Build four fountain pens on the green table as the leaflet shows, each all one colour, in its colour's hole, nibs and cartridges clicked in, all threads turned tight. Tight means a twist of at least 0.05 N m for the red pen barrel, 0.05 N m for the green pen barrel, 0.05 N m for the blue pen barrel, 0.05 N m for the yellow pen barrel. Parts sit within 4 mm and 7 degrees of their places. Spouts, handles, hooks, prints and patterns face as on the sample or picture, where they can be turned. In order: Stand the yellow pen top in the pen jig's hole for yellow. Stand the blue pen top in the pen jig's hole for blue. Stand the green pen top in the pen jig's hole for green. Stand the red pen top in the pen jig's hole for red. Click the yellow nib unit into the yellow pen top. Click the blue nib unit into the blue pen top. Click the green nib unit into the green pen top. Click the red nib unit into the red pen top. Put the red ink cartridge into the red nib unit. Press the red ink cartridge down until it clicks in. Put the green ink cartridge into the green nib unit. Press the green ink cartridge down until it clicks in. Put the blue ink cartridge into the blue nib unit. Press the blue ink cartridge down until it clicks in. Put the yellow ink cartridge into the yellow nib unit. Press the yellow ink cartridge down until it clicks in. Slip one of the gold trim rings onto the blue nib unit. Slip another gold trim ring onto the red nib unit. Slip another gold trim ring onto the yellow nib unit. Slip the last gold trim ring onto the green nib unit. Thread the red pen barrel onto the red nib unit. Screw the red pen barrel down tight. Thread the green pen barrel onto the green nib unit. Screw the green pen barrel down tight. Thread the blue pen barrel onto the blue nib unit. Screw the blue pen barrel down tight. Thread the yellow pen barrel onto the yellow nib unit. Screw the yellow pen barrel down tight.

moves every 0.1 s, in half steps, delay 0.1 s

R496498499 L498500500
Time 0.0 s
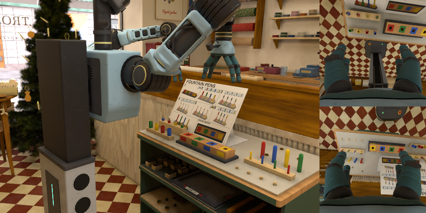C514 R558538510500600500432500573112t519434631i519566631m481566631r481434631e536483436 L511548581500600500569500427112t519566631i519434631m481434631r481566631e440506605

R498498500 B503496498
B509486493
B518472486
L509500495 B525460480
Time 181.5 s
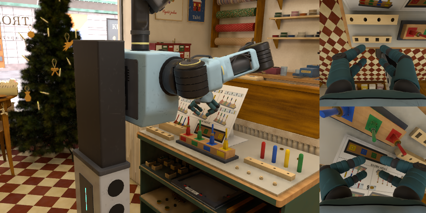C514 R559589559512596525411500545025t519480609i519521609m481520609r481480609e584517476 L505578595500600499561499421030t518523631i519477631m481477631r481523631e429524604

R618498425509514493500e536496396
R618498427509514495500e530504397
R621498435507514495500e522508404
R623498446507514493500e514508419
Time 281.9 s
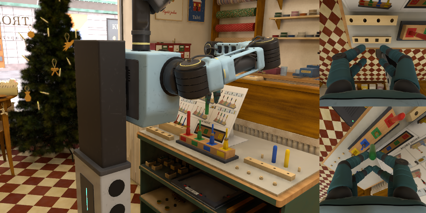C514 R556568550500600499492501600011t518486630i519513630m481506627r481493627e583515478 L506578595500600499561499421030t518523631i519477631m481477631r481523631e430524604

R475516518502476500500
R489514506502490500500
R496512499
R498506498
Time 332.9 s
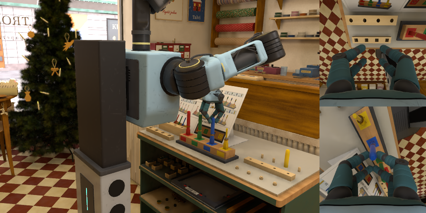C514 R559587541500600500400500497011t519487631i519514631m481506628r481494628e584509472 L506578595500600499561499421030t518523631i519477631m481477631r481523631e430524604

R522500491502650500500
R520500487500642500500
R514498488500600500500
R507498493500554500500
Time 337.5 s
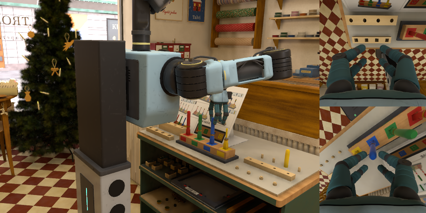C514 R564587537500600500488500599022t519481631i519519631m481519631r481481631e590522465 L506578595500600499561499421030t518523631i519477631m481477631r481523631e430524604

Rt500505500i500495500m500496500r500505500
Rt500504500i500496500m500496500r500504500
R501498496502508500500t500503499i500495498m500495499r500505498
R499498494502524500500t500506498i500490497m500491497r500509497
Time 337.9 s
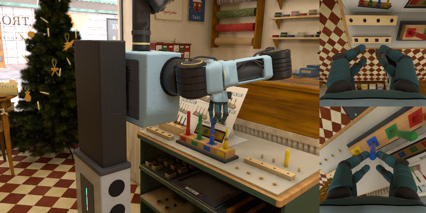C514 R564587537500600500486500599013t519486631i519515631m481514631r481486631e590522466 L506578595500600499561499421030t518523631i519477631m481477631r481523631e430524604

R498498488500564500500t500508496i500487494m500489495r500512495
R497498481500604500500t500507497r500509496
R493498477500632500500t500508497i500487495m500493497r500507497
R489500476500644500500r500505498e502488486
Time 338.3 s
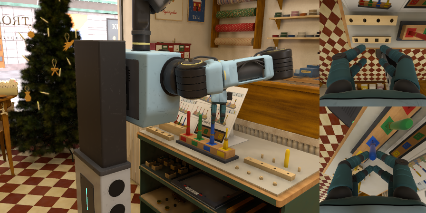C514 R564587535500600500534500594011t519487630i519514630m481507628r481494628e590522464 L506578595500600499561499421030t518523631i519477631m481477631r481523631e430524604

R485500480500648500500e499484494
R482500483500650500500
R480500487500650500500
R477500491500648500500
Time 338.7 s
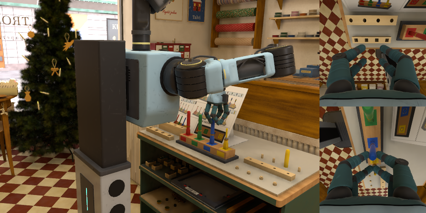C514 R561587532500600500594500535011t519487630i519514631m481507628r481494628e590519462 L506578595500600499561499421030t518523631i519477631m481477631r481523631e430524604

R476500496500648500500
R476498500500648500500e494486513
R477498507500650500500e491482519
R480498511500650500500e491482519
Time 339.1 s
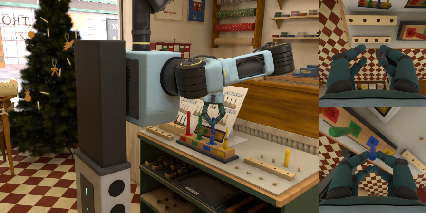C514 R557587532500600500588500452011t519487630i519514631m481507628r481494628e589517464 L506578595500600499561499421030t518523631i519477631m481477631r481523631e430524604

R483500516500650500500e488486527
R487500516500648500500e488486525
R493500519500648500500
R497498520502648500500
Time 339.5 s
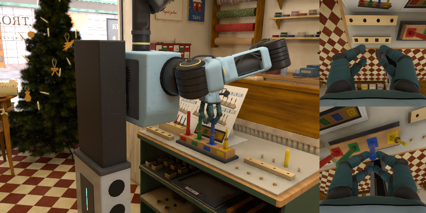C514 R555587535500600500531500405011t519487630i519514631m481507628r481494628e588515468 L506578595500600499561499421030t518523631i519477631m481477631r481523631e430524604

R503498521502650498500
R507498519500650498500
R511500518500648500500
R514500514500648500500e490484511
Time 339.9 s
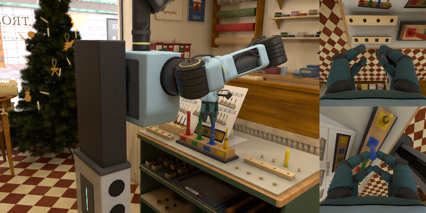C514 R556587539500600500438500421011t519487630i519514631m481507628r481494628e586513472 L506578595500600499561499421030t518523631i519477631m481477631r481523631e430524604

R519500509502648500500e491480507
R521498505500648500500
R524498500500648500500
R523498495500648500500
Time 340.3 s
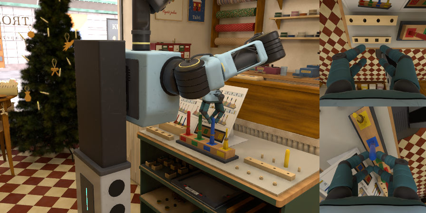C514 R559587541500600500400500495011t519487630i519514631m481507628r481494628e584510472 L506578595500600499561499421030t518523631i519477631m481477631r481523631e430524604

R522498491500650498500
R520498489500642498500
R514498488500602500500
hold
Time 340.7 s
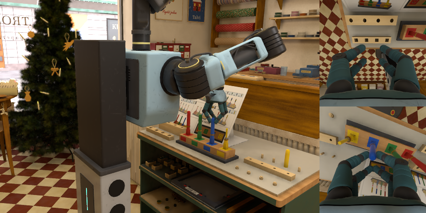C514 R562587540500600500427501569011t519487630i519514631m481507628r481494628e584507471 L506578595500600499561499421030t518523631i519477631m481477631r481523631e430524604

hold
hold
hold
R498500498500504500500t500506498i500490496m500497499r500504499
R501500496500508500500t500502500i500497499m500499500r500501500
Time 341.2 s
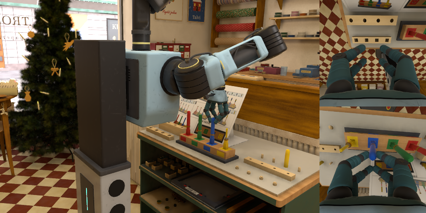C514 R563587539500600500433500574011t519487630i519514631m481507628r481494628e584506470 L506578595500600499561499421030t518523631i519477631m481477631r481523631e430524604

R500500498500504500500t500499500i500501500m500501500r500499500
R498498498500490498500t500497500i500503500m500503500r500497500
R491498503500448500500t500495500i500505500m500505500r500495500
R487498506502406500500
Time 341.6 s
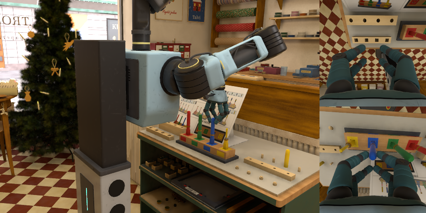C514 R562587540500600500429501570017t519484631i519517631m481510628r481492628e584507471 L506578595500600499561499421030t518523631i519477631m481477631r481523631e430524604

R481498507500376500500m500505501r500493501e502518510
R479500505500364500500m500506502r500493502e500514510
R478500499500360500500t500499500m500506502r500493502
R478500497500358500500m500506502r500494502
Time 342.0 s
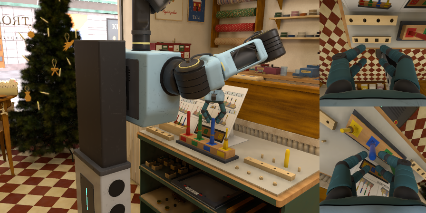C514 R559587541500600500400500503022t519481631i519519631m481516630r481484630e584509472 L506578595500600499561499421030t518523631i519477631m481477631r481523631e430524604

R479498491500358500500
R480498487500360500500
R482498483500360500500
R485500480500360500500
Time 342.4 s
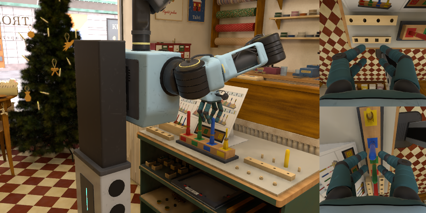C514 R556587540500600500430500429023t519480631i519519631m481519631r481481631e585512472 L506578595500600499561499421030t518523631i519477631m481477631r481523631e430524604

R489500476500360500500
R494500475500360500500e511512481
R498500475500360500500e509506481
R502500476500360500500
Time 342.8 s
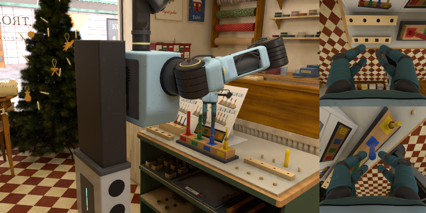C514 R555587536501600500504500400023t519480631i519519631m481519631r481481631e587515469 L506578595500600499561499421030t518523631i519477631m481477631r481523631e430524604

R508498477500360500500
R511498477500360500500
R515498480500358500500
R518500485500358500500
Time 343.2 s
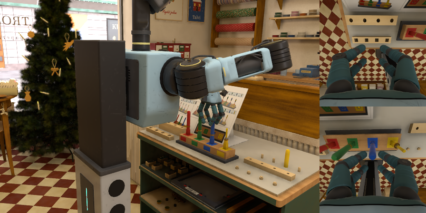C514 R556587533500600500575500434023t519480631i519519631m481519631r481481631e589517465 L506578595500600499561499421030t518523631i519477631m481477631r481523631e430524604

R520500489498358500500e506512487
R521500493500360500500e506512487
R523500497500360500500e503508492
R520500501500368500500
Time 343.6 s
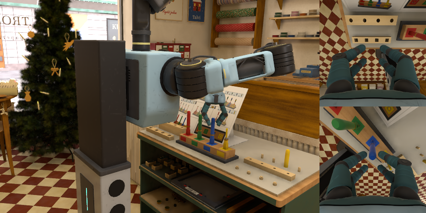C514 R560587532500600500599500510023t519480631i519519631m481519631r481481631e590519462 L506578595500600499561499421030t518523631i519477631m481477631r481523631e430524604

R514500502500404500500
hold
R502498498500482500500
hold
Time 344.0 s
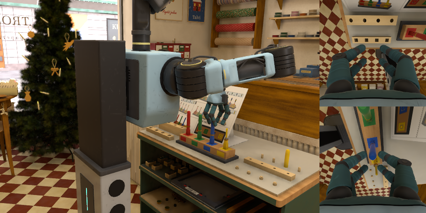C514 R562587532500600500587500550023t519480631i519519631m481519631r481481631e590520462 L506578595500600499561499421030t518523631i519477631m481477631r481523631e430524604

hold
hold
R500500498500496500500t500505500i500495500m500496500r500505500
R500500498500492500500
Rm500495500r500505500
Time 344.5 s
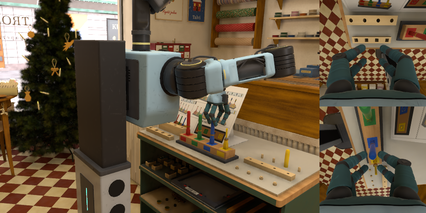C514 R562587532500600500585500552017t519484631i519517631m481517631r481483631e590520462 L506578595500600499561499421030t518523631i519477631m481477631r481523631e430524604

Rt500501500i500499500m500499500r500502500
R498498498500508500500t500504499i500494498m500494498r500506498
R495498495500522500500t500507497i500489496m500490496r500511496
R489498494500560500500i500489496m500490496
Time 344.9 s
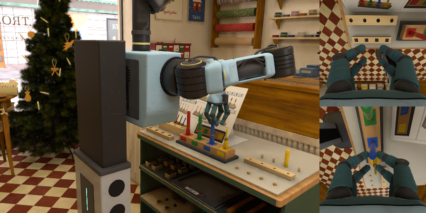C514 R562587532500600500587500550012t519486631i519514631m481512629r481489630e590520462 L506578595500600499561499421030t518523631i519477631m481477631r481523631e430524604

R483500493500598500500
R479500495500626500500t500507498i500488496m500495499r500505498
R478500497500636498500i500488495m500495498r500505498e494486511
R478500501500638498500i500488495e494484513
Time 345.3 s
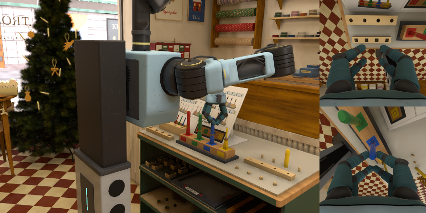C514 R559587532500600500599500489011t518486630i519513631m481507628r481494628e590519463 L506578595500600499561499421030t518523631i519477631m481477631r481523631e430524604

R479500505500640500500t500508497e491482517
R482498511502640500500
R484498514502640500500
R489498517500640500500
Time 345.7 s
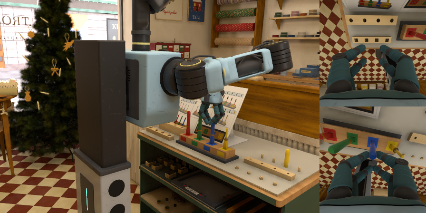C514 R555587534500600500561500420011t518487630i519513630m481507628r481494628e588516466 L506578595500600499561499421030t518523631i519477631m481477631r481523631e430524604

R491500517500640500500
R497500520500640500500
R499500520500638500500e489484521
R505498519500640500500
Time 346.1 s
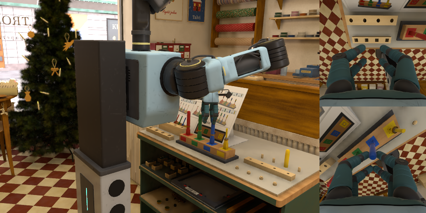C514 R555587537500600500494500400011t518487630i519513630m481507628r481494628e587515469 L506578595500600499561499421030t518523631i519477631m481477631r481523631e430524604

R510498516500640498500
R514498514500640498500
R517498511502640498500
R519498507502638500500
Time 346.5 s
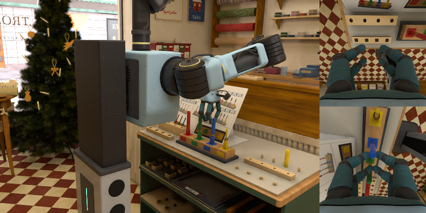C514 R557587540500600500417500444007t518488630i519511630m481507628r481494628e585512472 L506578595500600499561499421030t518523631i519477631m481477631r481523631e430524605

R520498503502640500500e494484501
R522500499500640500500i500492497m500495498r500506498e492478499
R521500493500640500500e492478497
R522498489500638500500t500504499i500494498
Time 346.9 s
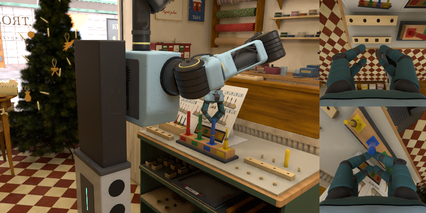C514 R560588541500600500402500521000t518491629i519506628m481507628r481494628e584509472 L506578595500600499561499421030t518523631i519477631m481477631r481523631e430524604

R518498485500632500500i500496499m500495499r500504498
R512498488500594500500t500501500i500499500m500497499r500502499
R503498490500552500500t501500501i500502501m500499500r500501500
Rt501498501i500504502m500500501r500498501
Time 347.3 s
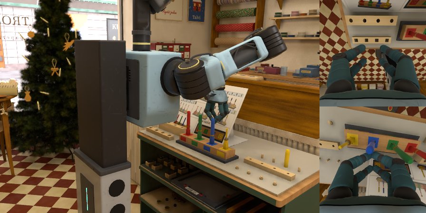C514 R563587540500600500432500573000t518492629i519504628m481507629r481494629e583506470 L506578595500600499561499421030t518523631i519477631m481477631r481523631e430524604

Rt501494502i500509503m500506502r500493502
Rt501494502
Rt501494502
R497500493500500500500t501487502i500510501m500509501r500491501
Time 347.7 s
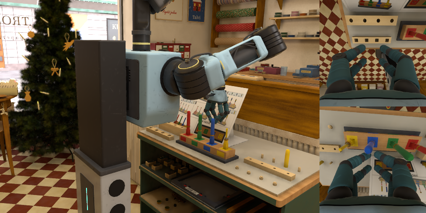C514 R563587540500600500434500575008t518488631i519512630m481512630r481488630e583506470 L506578595500600499561499421030t518523631i519477631m481477631r481523631e429524604

R497500491500504500500t501486501i500508501m500508501
R495500495500486500500t501488500
R491500503500448500500t500498499r500497500
R489500506500420500500t500503500
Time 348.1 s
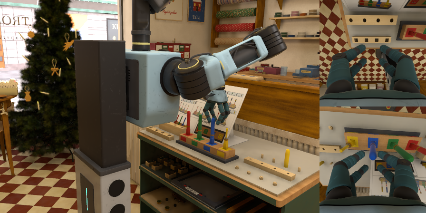C514 R562587540500600500428500569029t519475631i519519631m481519631r481481631e584507471 L506578595500600499561499421030t518523631i519477631m481477631r481523631e430524604

R489500506500412500500t499505500
R491500503500428500500
R492500501500448500500
R494498499500468500500t500501500
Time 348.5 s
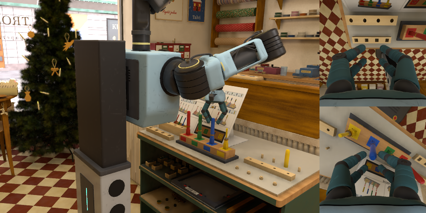C514 R561588541500600500405500531024t518479631i519520631m481520631r481480631e584509472 L506578595500600499561499421030t518523631i519477631m481477631r481523631e430524604

R496498497500482500500
hold
hold
hold
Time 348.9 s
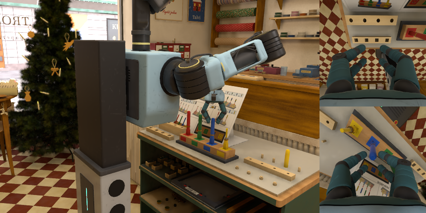C514 R560587541500600500403500524024t518480631i519520631m481520631r481480631e584509472 L506578595500600499561499421030t518523631i519477631m481477631r481523631e430524604

hold
R498500498502494500500t500506500i500495500m500495500r500505500
R496500499502490500500
Rt500506500i500494500m500494500r500505500
R498498498t500503499i500496499m500496499r500504499
